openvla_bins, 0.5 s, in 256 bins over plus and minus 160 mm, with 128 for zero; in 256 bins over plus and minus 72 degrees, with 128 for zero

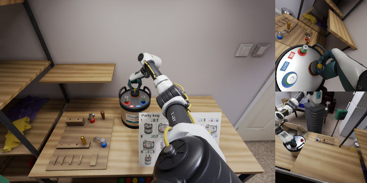R -16 -15 881, 0 79 62, -98 -13 17, 12, tips 15 34 124, 23 62 125, 6 61 124, -10 40 63, -21 39 57. Base. Head -56 38. Camera 772, 0 -78 -62

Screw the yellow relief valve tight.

128 128 128 128 128 128 0 127 129 128 128 128 128 128 128 128 128 129 124 127 129 125 128 128 128 128 128
